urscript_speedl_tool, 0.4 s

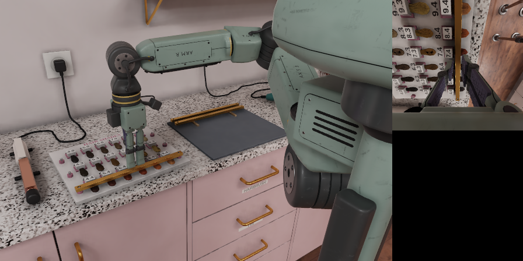R -155 416 675, 1 100 -1, 58 -1 -82, 18. Base. Camera 476, 0 45 89, 100 -1 0

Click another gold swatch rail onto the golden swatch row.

speedl(in_tool([0.144, -0.064, -0.017, 0.00, 0.00, 0.01]), a=5)
rq_move(211)
set_base([0.000, 0.000, 0.000])
